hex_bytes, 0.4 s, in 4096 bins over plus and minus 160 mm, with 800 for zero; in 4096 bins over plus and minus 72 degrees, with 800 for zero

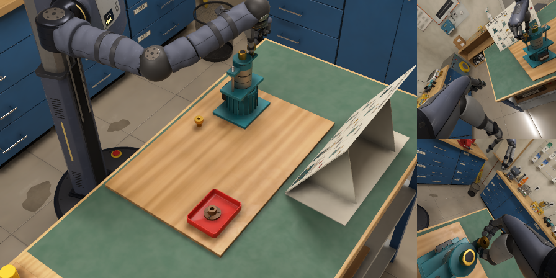R 102 1023 1451, 0 100 1, 12 -1 99, 24, tips 15 27 124, 24 66 125, 6 64 125, -10 40 66, -21 39 60. L 14 930 1803, 0 100 0, -89 0 45, 96, tips 15 12 123, 21 -106 124, 4 -106 125, -13 -107 122, -28 -104 102. Base. Camera 1261, -2 70 71, 100 3 0

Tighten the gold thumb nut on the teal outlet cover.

802803809805803C03EC38038397EB8007F08008007DA7F68008077F3800800800800800800800800800000800800800800800800800800800800800800800800800800800800
